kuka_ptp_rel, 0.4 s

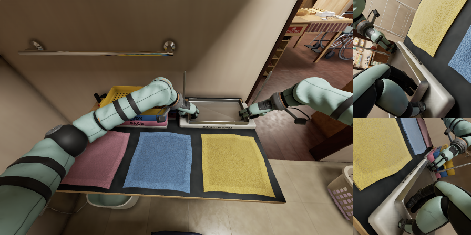R joints 75 75 -61 85 137 -62 -66, 614 -274 50, 34 1 -94, -2 100 0, 22, tips 13 22 104, 18 57 105, 4 57 105. L joints 79 34 -50 85 91 -70 -18, 610 -20 49, 34 0 -94, -1 100 -1, 23, tips 13 -22 104, 17 -59 105, 3 -57 106. Torso joints 129. Base. Head 3 32. Camera 232 4 470, 66 5 -75, 5 -100 -2

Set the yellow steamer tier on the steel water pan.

R: PTP_REL {A1 0.13, A2 -0.14, A3 -0.09, A4 0.19, A5 -0.30, A6 0.17, A7 0.34}
R: GRIP(24.1)
L: PTP_REL {A1 -0.05, A2 0.17, A3 0.05, A4 0.09, A5 0.13, A6 -0.03, A7 -0.07}
L: GRIP(24.4)
